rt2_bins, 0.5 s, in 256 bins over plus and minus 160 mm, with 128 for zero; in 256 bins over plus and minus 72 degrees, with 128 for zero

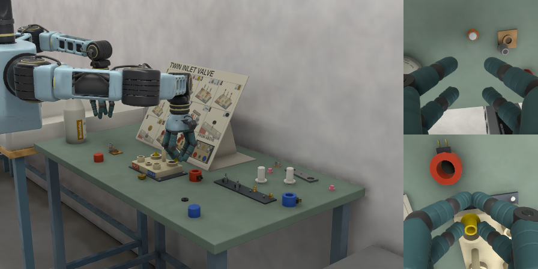R 493 -211 844, -1 -2 -100, -100 0 1, 0, tips 19 -6 131, 19 8 130, -19 13 131, -19 -13 131. L 403 199 906, 0 0 -100, 0 -100 0, 26, tips 19 21 131, 19 -21 131, -19 -21 131, -19 21 131. Base. Camera -256 -1619 1354, 49 83 -27, 86 -51 -1

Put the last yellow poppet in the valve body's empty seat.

0 128 141 123 128 128 128 255 128 128 128 128 128 128 128 128 128 128 128 128 128 128 128 128 128 128 196 128 128 128 128 128 128 128 128 128 128 128 128 128 128 128
